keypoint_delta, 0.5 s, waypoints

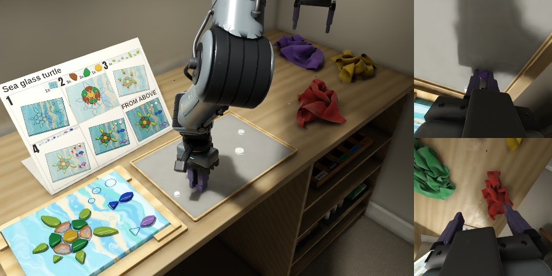R 336 454 1191, 0 100 0, 95 0 -30, 94. L -27 688 705, 0 100 0, 82 0 -57, 18. Base. Camera 708, 0 61 80, 100 1 0

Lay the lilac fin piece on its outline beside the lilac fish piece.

L475451473492501508508501492 B500500500
